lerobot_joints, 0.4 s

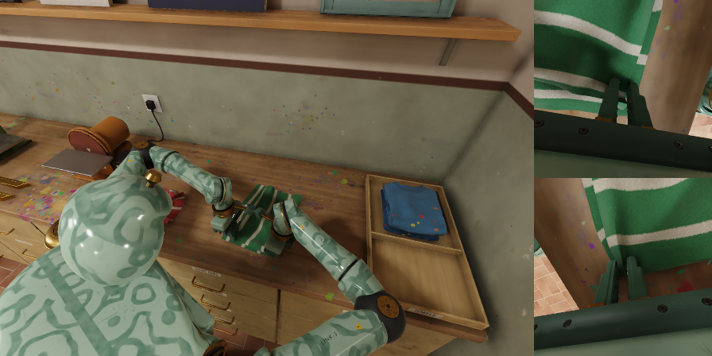R joints 98 32 -86 110 -120 99 -56, 464 -67 16, -5 19 -98, 97 23 0, 13. L joints 106 34 -95 121 116 -92 37, 430 73 16, 3 -16 -99, -97 -22 1, 13. Torso joints 217. Base. Camera 119 -319 738, 57 45 -68, 61 -79 -1
{"right_j1.pos": 98.0, "right_j2.pos": 31.9, "right_j3.pos": -85.9, "right_j4.pos": 110.0, "right_j5.pos": -119.6, "right_j6.pos": 98.9, "right_j7.pos": -55.9, "right_grip.pos": 11, "left_j1.pos": 106.0, "left_j2.pos": 33.9, "left_j3.pos": -95.0, "left_j4.pos": 121.0, "left_j5.pos": 115.7, "left_j6.pos": -91.5, "left_j7.pos": 37.4, "left_grip.pos": 12, "t1.pos": 217.3, "forward.pos": 0.0, "left.pos": 0.0, "turn_left.pos": 0.0}

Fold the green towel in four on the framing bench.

{"right_j1.pos": 98.0, "right_j2.pos": 31.6, "right_j3.pos": -86.1, "right_j4.pos": 109.1, "right_j5.pos": -119.5, "right_j6.pos": 98.7, "right_j7.pos": -56.7, "right_grip.pos": 1, "left_j1.pos": 105.9, "left_j2.pos": 33.9, "left_j3.pos": -94.9, "left_j4.pos": 120.1, "left_j5.pos": 116.0, "left_j6.pos": -91.6, "left_j7.pos": 36.5, "left_grip.pos": 1, "t1.pos": 217.0, "forward.pos": 0.0, "left.pos": 0.1, "turn_left.pos": 0.0}
